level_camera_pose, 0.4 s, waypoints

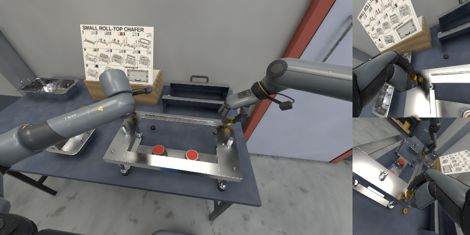R 215 401 378, -1 100 1, -99 -1 16, 17, tips 17 31 123, 25 67 125, 6 63 124, -14 43 56. L -191 409 440, 0 100 -2, 35 -2 -94, 17, tips 17 -31 123, 25 -65 124, 6 -65 124, -14 -43 56. Base. Camera 603, 0 71 70, 100 0 0
R554600345499600501401499516017t500500500i500500500m500500500r500500500 L452602360500600498535498406017t500500500i500500500m500500500r500500500 B500500500

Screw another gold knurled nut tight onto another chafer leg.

R553600345499600501401499516002t502511497i500491498m500497499 L452603360500600498535498406003t501488497i499507498m500504498
